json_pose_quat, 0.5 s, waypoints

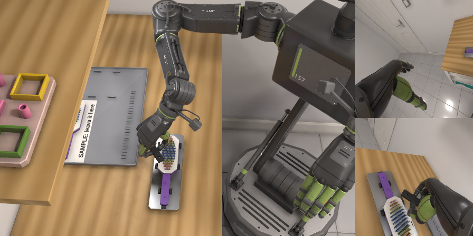R 530 -237 81, 1 1 -100, 98 -22 0, 7, tips 18 31 106, 18 62 108, 7 45 62, -10 42 56, -22 42 51. L 464 200 352, 0 0 -100, -100 0 0, 96, tips 15 12 123, 21 -106 124, 4 -106 125, -13 -107 122, -28 -104 102. Base. Camera 938 279 1087, -43 -44 -79, -70 71 -1
{"right": {"position": [0.530, -0.237, 0.081], "rotation": [0.000, -0.780, -0.626, -0.004], "gripper": 0.007, "thumb": [0.018, 0.031, 0.106], "index": [0.018, 0.062, 0.108], "middle": [0.007, 0.045, 0.062], "ring": [-0.010, 0.042, 0.056], "little": [-0.022, 0.042, 0.051]}, "left": {"position": [0.464, 0.200, 0.352], "rotation": [0.001, 0.707, -0.707, -0.001], "gripper": 0.096, "thumb": [0.015, 0.012, 0.123], "index": [0.021, -0.106, 0.124], "middle": [0.004, -0.106, 0.125], "ring": [-0.013, -0.107, 0.122], "little": [-0.028, -0.104, 0.102]}, "base": [0.000, 0.000, 0.000]}

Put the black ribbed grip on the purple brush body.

{"right": {"position": [0.574, -0.164, 0.067], "rotation": [0.000, -0.927, -0.375, -0.003], "gripper": 0.000, "thumb": [0.018, 0.035, 0.104], "index": [0.019, 0.055, 0.104], "ring": [-0.010, 0.043, 0.056], "little": [-0.022, 0.042, 0.050]}, "left": {"position": [0.464, 0.202, 0.351], "rotation": [0.001, 0.707, -0.707, 0.000]}}
